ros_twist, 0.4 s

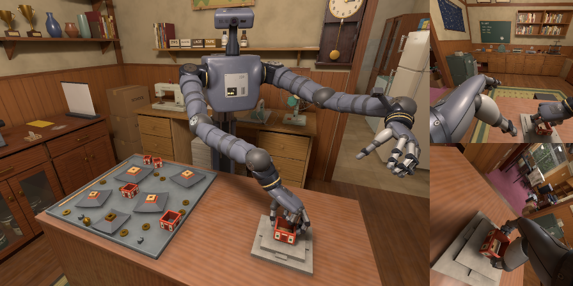R 741 -60 74, 16 -12 -98, 61 79 0, 55, tips 15 12 124, 24 81 125, 6 82 125, -10 42 56, -22 42 51. L 787 145 293, 3 -70 -71, -93 24 -28, 96, tips 15 12 123, 21 -106 124, 4 -106 125, -13 -107 122, -28 -104 102. Base. Camera 1151 -387 580, -88 23 -42, 26 97 -1

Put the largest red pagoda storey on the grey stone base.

right_twist: {linear: {x: 0.001, y: 0.000, z: -0.019}, angular: {x: 0.00, y: 0.00, z: 0.00}}
right_gripper: {position: 0.040}
right_thumb: {thumb_x: 0.000, thumb_y: 0.000, thumb_z: 0.000}
right_index: {index_x: 0.000, index_y: 0.000, index_z: 0.000}
right_middle: {middle_x: 0.000, middle_y: 0.000, middle_z: 0.000}
right_ring: {ring_x: 0.000, ring_y: 0.000, ring_z: 0.000}
right_little: {little_x: 0.000, little_y: 0.000, little_z: 0.000}
left_twist: {linear: {x: 0.000, y: 0.000, z: 0.000}, angular: {x: 0.00, y: 0.00, z: 0.00}}
left_gripper: {position: 0.096}
left_thumb: {thumb_x: 0.000, thumb_y: 0.000, thumb_z: 0.000}
left_index: {index_x: 0.000, index_y: 0.000, index_z: 0.000}
left_middle: {middle_x: 0.000, middle_y: 0.000, middle_z: 0.000}
left_ring: {ring_x: 0.000, ring_y: 0.000, ring_z: 0.000}
left_little: {little_x: 0.000, little_y: 0.000, little_z: 0.000}
cmd_vel: {linear: {x: 0.000, y: 0.000}, angular: {z: 0.000}}
